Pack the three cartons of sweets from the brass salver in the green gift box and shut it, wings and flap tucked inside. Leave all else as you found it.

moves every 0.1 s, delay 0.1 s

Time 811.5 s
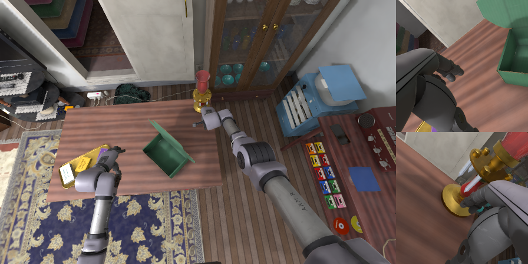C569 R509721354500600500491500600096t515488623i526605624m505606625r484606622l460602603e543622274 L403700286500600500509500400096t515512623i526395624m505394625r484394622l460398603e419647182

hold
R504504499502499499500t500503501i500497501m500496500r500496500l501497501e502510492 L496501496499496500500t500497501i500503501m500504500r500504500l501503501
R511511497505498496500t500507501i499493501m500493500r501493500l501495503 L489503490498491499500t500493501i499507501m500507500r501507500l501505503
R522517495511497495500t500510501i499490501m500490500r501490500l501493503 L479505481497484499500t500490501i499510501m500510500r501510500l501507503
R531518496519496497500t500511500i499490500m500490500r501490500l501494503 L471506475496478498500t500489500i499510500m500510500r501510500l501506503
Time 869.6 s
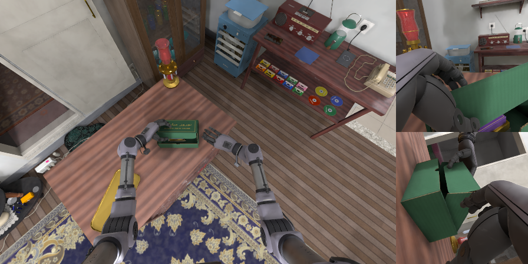C569 R525707322465564569412452501096t515488623i526605624m505606625r484607622l461599605e567653219 L461702327561577519480539410046t516481624i523422625m505418625r486413622l464413609e440651221

R523482490 L500514494517501500500t501482495i499517497m500514499r500504500
R516488492 L499512494513501500500t501499501i499511499m500511500r500503500l500499500
R510493495 L498509496509500500500t501507503i500507500m500508500
Lt500509503i500502500m500506500
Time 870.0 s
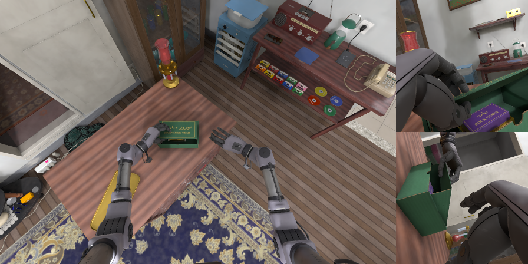C569 R532701318465564569412452500096t515488623i526605624m505606625r484607622l461599605e575653211 L460707325562570535479558421017t515463621i522434624m505428625r486418622l464414610e434652219

R501500499 L499503497501500501500t500508502i500501500r500501500
Lt500506501i500499500m500504499l500498500
Lt500504500i500498500
Li500499500m500503499
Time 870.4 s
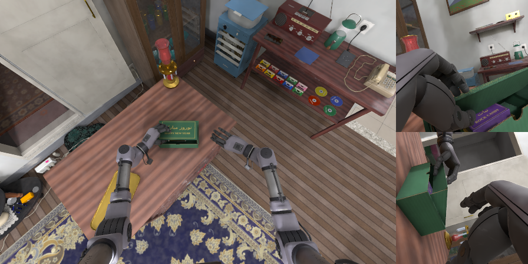C569 R534700318465564569412452501096t515488623i526605624m505606625r484607622l461599605e577652211 L461707326561570537478560423030t515475624i522432625m505428626r486419622l463413610e435651220

hold
Lt499500500l500501500
R500501499
hold
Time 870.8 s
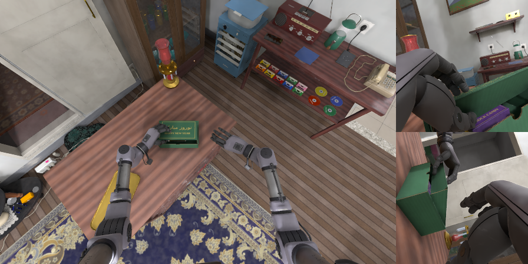C569 R533701317465564569412452500096t515488623i526605624m505606625r484607622l461599605e576653210 L460708325561570537479560423034t515478624i522431625m505427626r486419622l463413609e434651219

hold
Lt500499500
Lt500499500i500499500
L499500499498500500500t500503501i500496501m500501500r500498500l500499500
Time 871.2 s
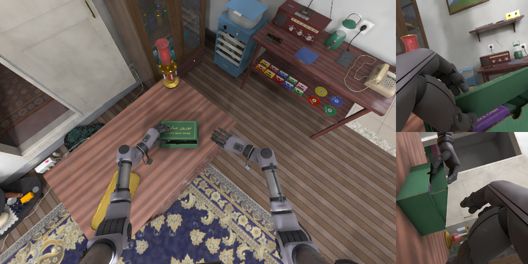C569 R533701317465564569412452500096t515488623i526605624m505606625r484607622l461599605e576653210 L460708325561570537479560423035t516479624i522431625m505427626r486419622l464413609e434651219

L499498497495499500500t499512501i501486502m500490501r499493500l499496499
L499497496491498500500t499520500i502478501m500483500r499488500l499494498
L500496496487497500500t499518499i502480499m500481499r499489500l499495498
L501495497483496501500t500515499
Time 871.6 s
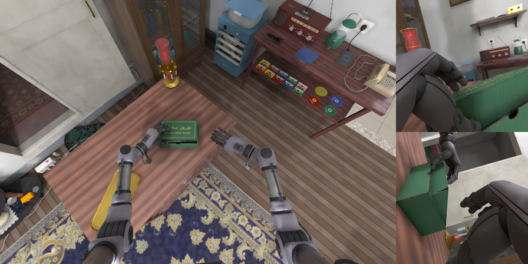C569 R533701317465564569412452500096t515488623i526605624m505606625r484607622l461599605e576653210 L459707323561573531480552417064t515492625i524413627m505414626r485409622l463408608e435652217

L501495496481495501500t500512498
L500497496486496501500t500510498i500498500l500499500
Lr500499500
Lt500499500
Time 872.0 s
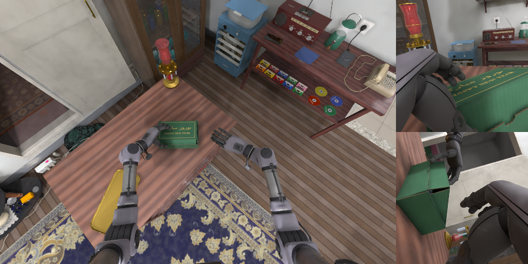C569 R533701317465564569412452500096t515488623i526605624m505606625r484607622l461599605e576653210 L459706321558579518485533407086t515506623i525405625m505405625r485405622l462405607e440653215

L500500501500500500500t500495501
hold
hold
L501501497496499500500
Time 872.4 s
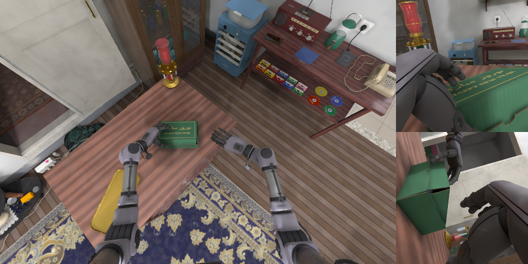C569 R533701317465564569412452500096t515488623i526605624m505606625r484607622l461599605e576653210 L459706322558579518485533407083t515502624i525405626m505405625r485405622l462406607e441653215

L501503493491496500500
L501506492491496501500
L500510492493498501500
L500513493496499500500r500504500
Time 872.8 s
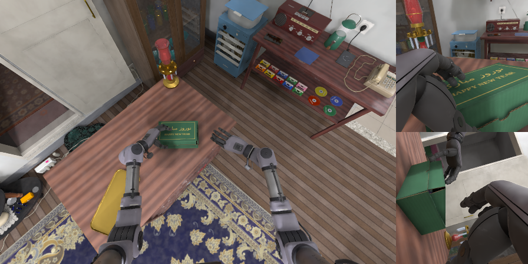C570 R532700311466564569412452502096t515488623i526605624m505606625r484607622l461599605e574652203 L459706314557581512487524404082t515502624i525405626m505405625r485401621l462405607e440652208

L500514494r500505500l500502501
L500512495r501506500
L500509497r501506501l500501500
L500507497r501506501
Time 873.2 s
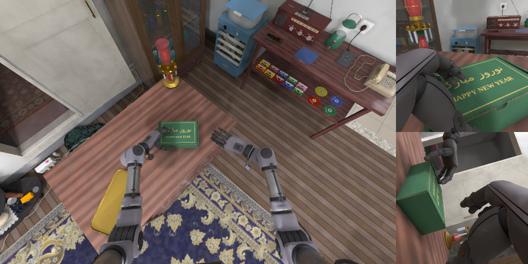C569 R534700318465564569412452501096t515488623i526605624m505606625r484607622l461599605e577652211 L461710319557581512489522403082t515502624i525405626m505405625r485402621l462406607e444653214

L500507497r501506501
Lr501506501l499498499
hold
Lr501507502l499497499
Ll499496499
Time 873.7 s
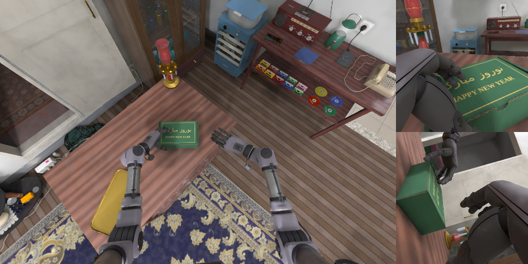C570 R532700311466564569412452502096t515488623i526605624m505606625r484607622l461599605e574652203 L459710313557581513487524404082t515502624i525405626m505405625r485403621l462408608e441653208

Lm500499500r501506502l499496498
L500501496t500504500i500496500m500495500r500503502l499495498
L500491496t500507500i501493500m500492500r500498502l499494497
L498477497t500509499m500490500r500497501l498493497
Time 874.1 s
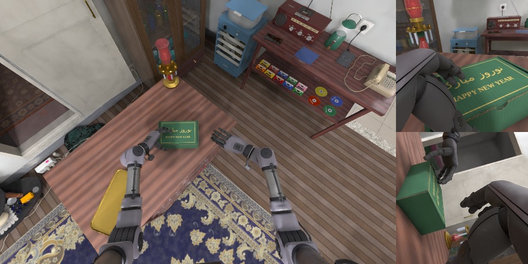C569 R534700318465564569412452501096t515488623i526605624m505606625r484607622l461599605e577652211 L461709318557581512489523403088t515504624i525402626m505402625r485404623l462405607e444653214

L494465499i501494499r499491499l499494497
L485460496r499492499
L477461491
L470466487r500498499
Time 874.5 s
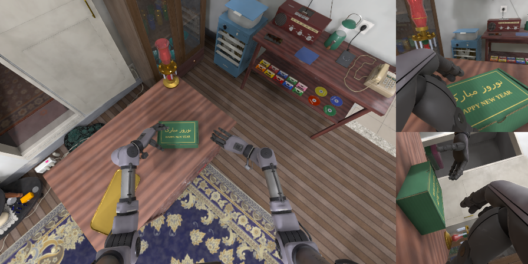C569 R533701317465564569412452500096t515488623i526605624m505606625r484607622l461599605e576653210 L456696316557581511489521403096t515512623i526396625m505394625r484395622l460398603e441654209

L467474486
L470483486
L473489488
L479494490
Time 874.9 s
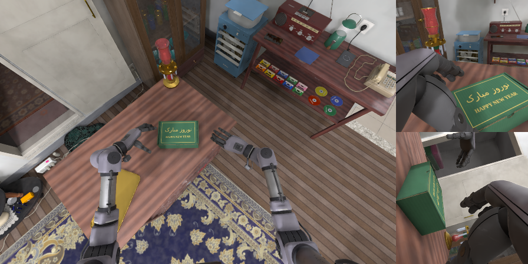C569 R534700318465564569412452500096t515488623i526605624m505606625r484607622l461599605e577652211 L444685311557581511489521403096t515512623i526396625m505394625r484394622l460398603e428651203

L485497493
L492499496
L497500499
hold
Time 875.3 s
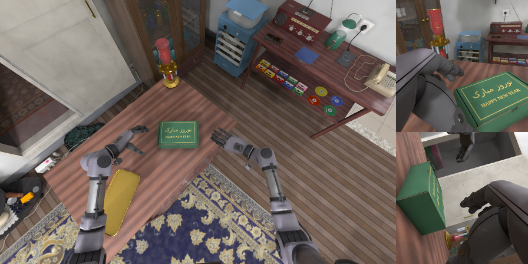C569 R533701317465564569412452500096t515488623i526605624m505606625r484607622l461599605e576653210 L437685308557581511489521403096t515512623i526396625m505394625r484394622l460398603e418649199

hold
hold
hold
hold
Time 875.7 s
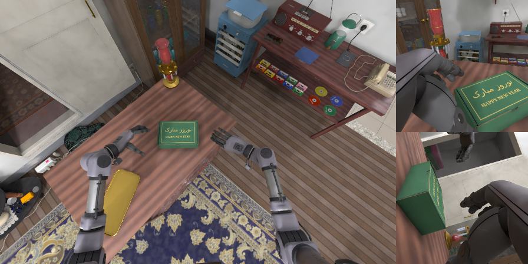C569 R533701317465564569412452500096t515488623i526605624m505606625r484607622l461599605e576653210 L437685308557581511489521403096t515512623i526396625m505394625r484394622l460398603e418649199

hold
hold
hold
hold
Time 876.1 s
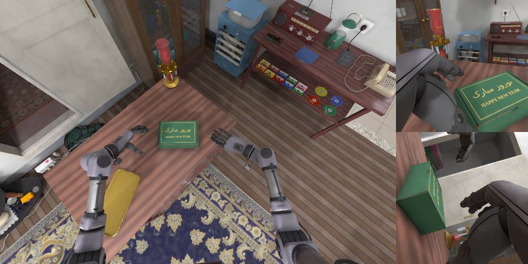C569 R533701317465564569412452500096t515488623i526605624m505606625r484607622l461599605e576653210 L437685308557581511489521403096t515512623i526396625m505394625r484394622l460398603e418649199

done
